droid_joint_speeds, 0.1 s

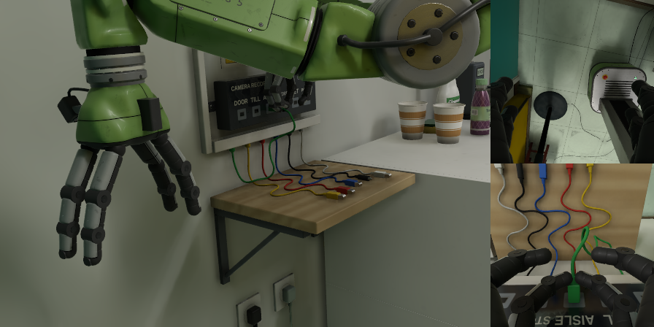R joints 9 13 57 41 123 144 34, 582 -276 185, 0 0 -100, 16 99 0, 38, tips 18 -27 131, 18 27 131, -18 10 143, -18 -7 143. L joints 35 -33 87 57 58 -145 113, 380 405 167, 0 0 -100, 0 -100 0, 126, tips 18 74 147, 18 -74 147, -18 -74 147, -18 74 147. Torso joints 824. Base. Camera -24 765 353, 56 -79 -24, -82 -56 -7

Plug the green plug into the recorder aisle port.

[0.00, -0.01, 0.01, 0.01, -0.01, 0.01, 0.00, 0.70, 0.000, 0.000, 0.000, 0.000, 0.000, 0.000, 0.000, 0.050, -0.010, 0.000, -0.050, -0.010, 0.01, -0.01, 0.00, 0.01, 0.00, 0.00, -0.01, 0.00, 0.000, 0.000, 0.000, 0.000, 0.000, 0.000, 0.000, 0.000, 0.000, 0.000, 0.000, 0.000, 0.000, 0.000, 0.000, 0.00]
